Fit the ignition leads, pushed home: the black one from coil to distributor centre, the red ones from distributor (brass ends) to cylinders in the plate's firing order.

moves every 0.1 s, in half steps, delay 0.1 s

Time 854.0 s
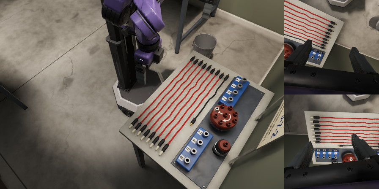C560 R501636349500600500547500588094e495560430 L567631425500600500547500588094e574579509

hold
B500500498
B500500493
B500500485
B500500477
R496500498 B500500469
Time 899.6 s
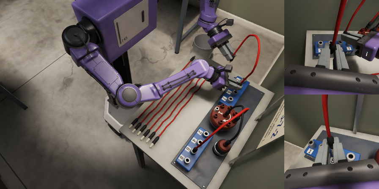C560 R605686362589542484482501402014e480656335 L599672393551542425418500443014e573630516

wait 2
R501502498
R499506497
R499508497
R499510497
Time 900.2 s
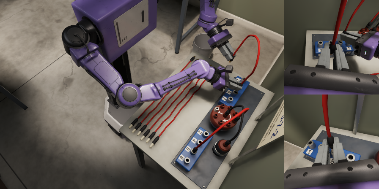C560 R605686362589542484482500402014e480657336 L599672393551542425418500443014e573630516

R498516499
R500524500
R499528502
R500528500
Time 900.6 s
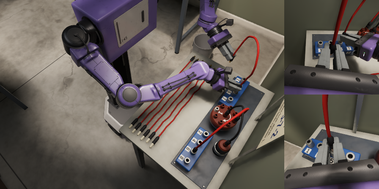C560 R605688362589542484482500402014e480658336 L599672393551542425418500443014e573630516

R499536497500502504500
R503550495503502511500 L501500498
R504558493504502514500
R503558490504502514500
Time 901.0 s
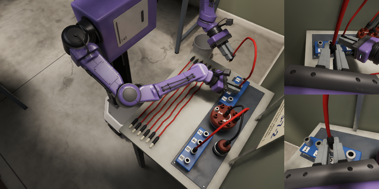C560 R605692362589542483482500402014e480659337 L599672393551542425418500443014e573630516

R503560490
R502546492
R500522496501502507500
R498500499499500502500
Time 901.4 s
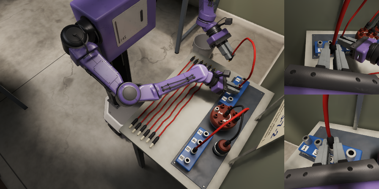C560 R605694362589542484482500402014e481660338 L598671394551542425418500443014e573629516

R500494500
R500494500500500500500
hold
hold
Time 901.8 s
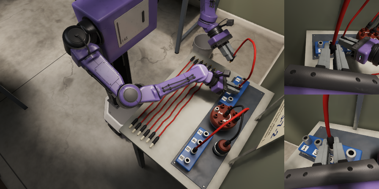C560 R605694362589542484482500402014e480660337 L600672393551543425418500443014e573630516

hold
hold
R500500500
hold
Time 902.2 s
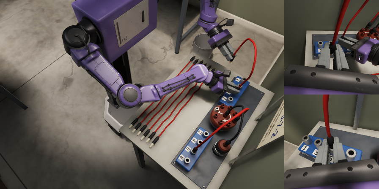C560 R605694362589543484482500402014e480659337 L600672393551543425418500443014e573630516

hold
hold
R500500500500500500500
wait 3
R500500500500500500510
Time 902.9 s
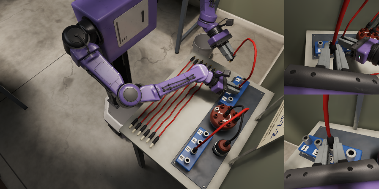C560 R605694362589542484482500402014e480659337 L599672393551542425418500443014e573630516

R500500500500500500507
hold
hold
R496500500
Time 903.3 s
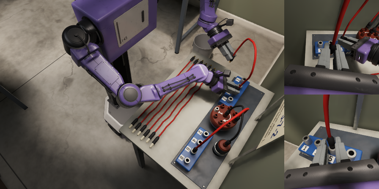C560 R606693362589542484482500402021e480659337 L599672393551542425418500443014e573630516

R487494502
R471488502 L497500494500498500500
R447478505500498500500 L491500484500496500500
R420474504501496503500 L481500464500490500500
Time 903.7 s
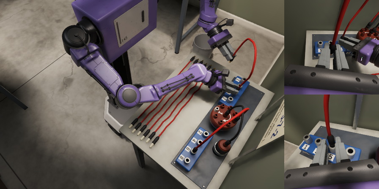C560 R603692362589542484482500402021e479659336 L599672393552542426418500443014e573630516

R390468492501492507500 L468500434500484500500
R368464478500486512500 L454500409500476500500
R357464453502478517500 L445500388501472498500
R353468435503470524500 L439500378501468498500
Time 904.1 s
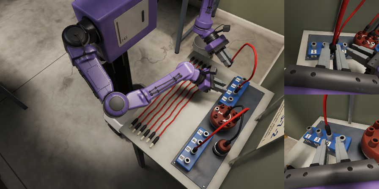C560 R586687361588546488487500401021e469656326 L594672383558543431423500436014e581630503

R355472420501466528500e352414416 L436500376500468500500
R358476410499462531500e353404435 L435500378500468500500
R360480405498460533500e354402454 L434498379500468500500
R365482401497458535500e365408471 L435500382500470500500e462498299
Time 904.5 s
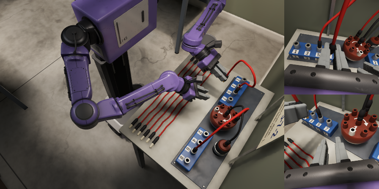C560 R563683349581559503505499400021e446644312 L585672363570543442436500423014e589631469

R366484399495458534500e374424488 L437500383500470500500e445500314
R368488400493458533500e388446500 L440502385500472500500
R368492400492456532500e398464508 L448500387500472500500
R367500402492456532500 L459502391498474499500
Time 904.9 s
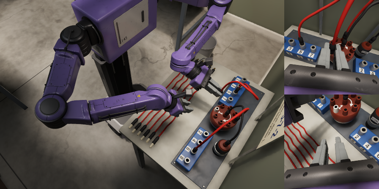C560 R541682333566573517527499404021e425631309 L575673344579542455450501413014e581630438

R369508403490456531500 L479506397500478500500
R376518407489460528500 L502510405499482502500
R390528417488464526500 L532516417499486502500
R410536432488470521500 L554518431
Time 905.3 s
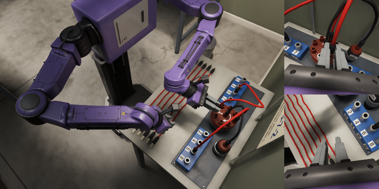C560 R520683317548584526548499413021e412628311 L572674327584542466462501407014e567632419

R434540450491478516500 L565522449498496499500
R457536467494486511500 L565522465
R476530482 L551518478
R489520492498496504500 L536514488
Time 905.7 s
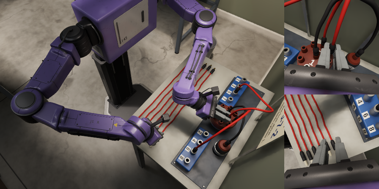C560 R509689310538589527559500419021e408627312 L581677319585542469466500406014e561637414

hold
hold
hold
L503500499
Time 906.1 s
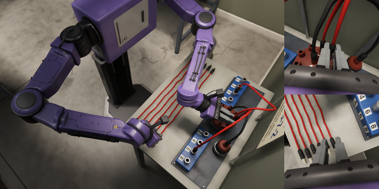C560 R509691309536589527560500420021e408628312 L584678318585542468465500406014e561639414

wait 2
L500504500
L503508499
L503516499
L503522499
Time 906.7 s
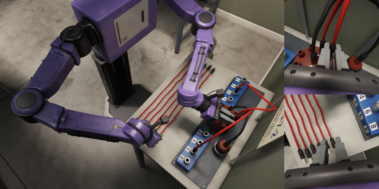C560 R509691309536589527560500420021e408628312 L584679318585542468465500406014e561639414

L503532499503500504500
L504540500505500507500
L507546499506498510500
L509548500
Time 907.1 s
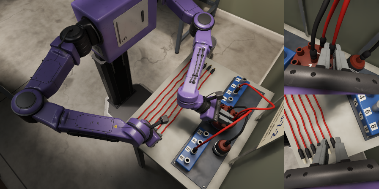C560 R508691309536589527560500420021e408628312 L585682318585543469465500406014e560641414

L509544500505498507500
L509544500
L507528499505500507500
L503506499501500503500
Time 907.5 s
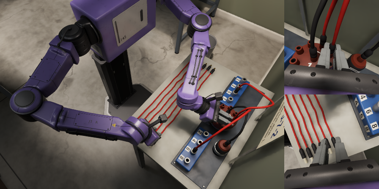C560 R507691310537589527560500420021e408628312 L584683318585542469466500406014e558642413

L501496498499500502500
L501494498
hold
L500494500500502500500
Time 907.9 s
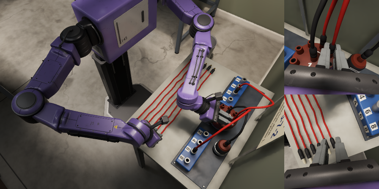C560 R509691309536589527560500420021e408628312 L584683318585543469466500406014e559641414

hold
hold
hold
L500494500
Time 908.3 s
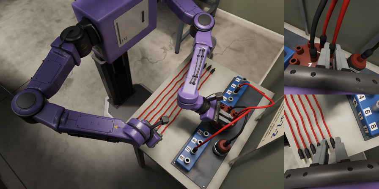C560 R509691309536589527560500420021e408628312 L585683318584544469465500406014e560641414

L499498502500500500500
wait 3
L499498502500500500510
L499498502500500500507
hold
hold
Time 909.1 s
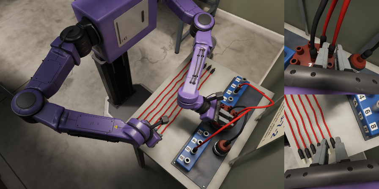C560 R509691309536589527560500420021e408628312 L584683318584543469465500406021e560641414

L495500502498500499500
L486494504
R500500500497500501500 L468486512498502499500
R499502502494498506500 L443476528501506503500
R499506502492496511500 L428474552506516510500
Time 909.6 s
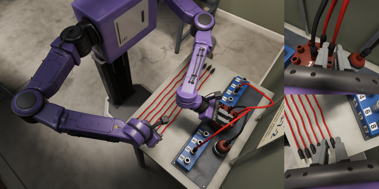C560 R509691309536589527560500420021e408628312 L583682318585543468465500406021e560640414

R499510502485494519500 L430474582515536527500
R502512501480494523500 L447482610523554540500
R504512502478494527500 L475490625534570551500
R503512504479494525500 L499498630540578552500
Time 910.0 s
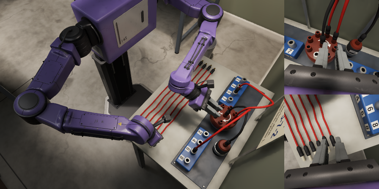C560 R508693309528593522562500421021e412627311 L572679329574554459451501413021e572636424

R502512501479492525500 L516506625548582549500
R498514499480492523500 L522510622553584545500e548504658
R498512499480492521500 L527514617556584540500
R498512499480494521500 L529518618561584534500
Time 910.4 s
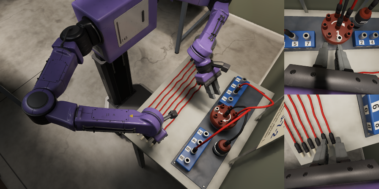C560 R509695309514598512565500424021e419624309 L573679349536581453418502442021e586636452

R500512500479494522500 L533522619563584526500
R500514500479494522500 L532524620567584519500
R500514500478492524500 L533530619569584511500
R500514500476492523500 L532534620570582502500
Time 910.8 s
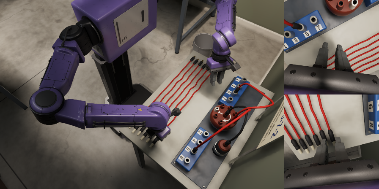C560 R509696309503600502567500426021e426622309 L578682366508595471402502480021e589632464

R498514499475492525500 L532540620570582493500
R500514500473492524500 L531546618567578486500
R499516502472492526500 L530550608560572483500e498472487
R500514500472492526500 L528554595550564480500e498478492
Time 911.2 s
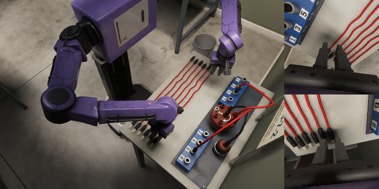C560 R508699309489599489570500429021e436619309 L583688384504600507403502526021e589624464

R500514500476492523500 L522556576540552481500e499492490
R500512500478494520500 L518552558529540484500
R498508499483494514500 L509542537517524489500
R498506499488496509500 L505530521510514494500
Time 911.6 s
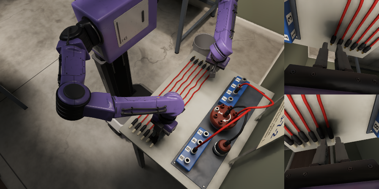C560 R509702309476593473574500432021e446617310 L588698400522593530419500559021e588622462

L501518510
L501508503
R500500500
hold
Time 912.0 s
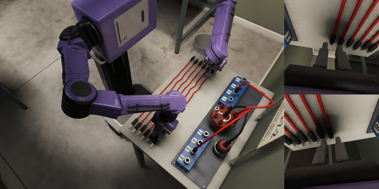C560 R508702309472591468575500434021e449616311 L588702403527591533423500564021e588622462

hold
R500508500 L502508501
R498518499 L503518504
R496534498500498500500e499522497 L504534505
R494544494e497528496 L507544508
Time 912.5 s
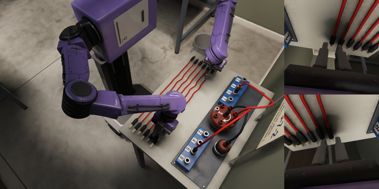C560 R508703309472591468575500434021e450617311 L589703403527591533423499564021e588623462

R492546493e497530496 L509546509
R493540492500498500500 L508542511
R495530493 L507530508
R496520495 L503520506
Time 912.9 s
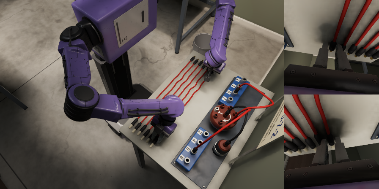C560 R507710308473591468576500434021e450621311 L590710404526591533423499564021e589626462

R497512496 L503512504
hold
hold
hold
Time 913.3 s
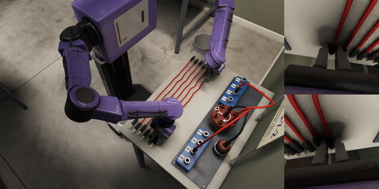C560 R507713307473591468576500435021e450623311 L590713405527591533423499564021e589628462

R498500499500500500479 L500500500500500500479
hold
hold
hold
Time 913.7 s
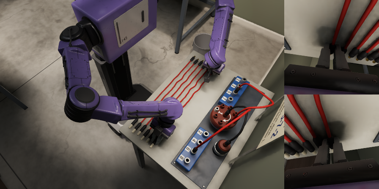C560 R507713307473591468576500435014e450623311 L590713405527591532423500564014e589628462

R500494500503500499500 L500494500497500501500
R500484500506500497500 L500484500494500503500
R504466502517500486500 L497466496483500514500
R506446506531500473500 L494446494469500527500
R510430510548502458500 L490430490451500539500
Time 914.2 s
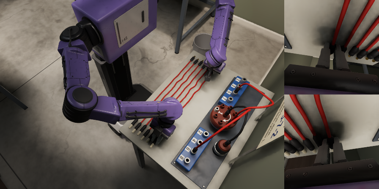C560 R507711307475592471576500435014e447622310 L590711405525592530423500564014e589627465

R516420513564502446500 L485420485434498553500
R521416516576504437500 L482416483422498562500
R527416517581506431500 L479416480416496566500
R535416519582508426500 L479416475413494566500
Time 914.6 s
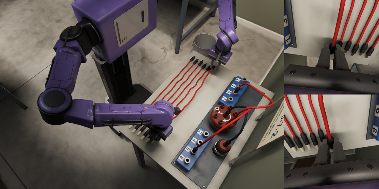C560 R509699309500600501575500434014e428622308 L588699403499600500423499564014e588627485

R542416523581514423500 L478416474412490565500
R559418535574522424500 L478418474413484562500
R579420552568532426500 L480420478416474557500
R602430572556542435500 L485430485427466546500
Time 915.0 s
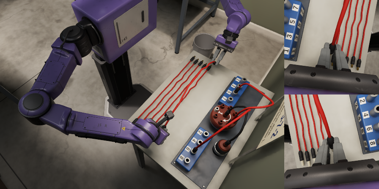C560 R515686313540582540571500430014e413628311 L584686399466582455421500561014e581630504

R619446591542552445500 L495444497441460533500
R615462593528552461500 L500462504458460523500
R598476583518544476500 L502478508474468513500
R578486570510534485500 L502488508486474508500
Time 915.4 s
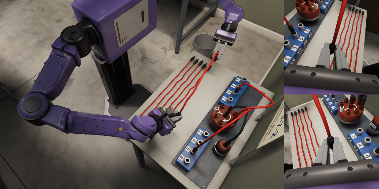C560 R533677325573554543551499414014e411632311 L582676398463553424410501544014e573629516

R567492560506528489500 L501492507491480504500
R562496557504526493500 L502494505494482503500
R554496550503522495500e568454489 L502494505495484502500
R546498548502516496500 L502496508497486501500
